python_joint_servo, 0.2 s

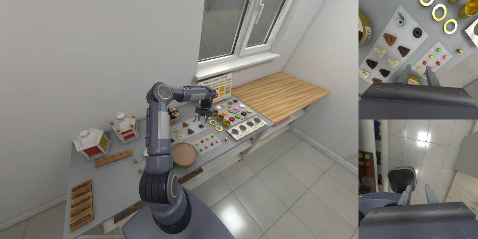R joints -27 -10 -30 118 -27 72 6, 302 -309 314, 0 0 -100, 0 -100 0, 35. L joints 38 46 40 74 -51 73 33, 542 377 185, -1 1 -100, 40 -92 -1, 40. Torso joints 561. Base. Head 47 46. Camera 27 60 796, 47 51 -72, 74 -68 0
right.servo_j([-0.465, -0.182, -0.515, 2.067, -0.465, 1.252, 0.108])
right.gripper.move(0.035)
left.servo_j([0.670, 0.796, 0.697, 1.293, -0.884, 1.278, 0.579])
left.gripper.move(0.040)
torso.move(0.561)
base.move(0.000, 0.000, 0.000)
head.move(0.826, 0.803)

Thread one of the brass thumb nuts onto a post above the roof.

right.servo_j([-0.465, -0.183, -0.515, 2.067, -0.465, 1.252, 0.107])
left.servo_j([0.569, 0.916, 0.717, 1.242, -0.968, 1.273, 0.503])
head.move(0.824, 0.803)
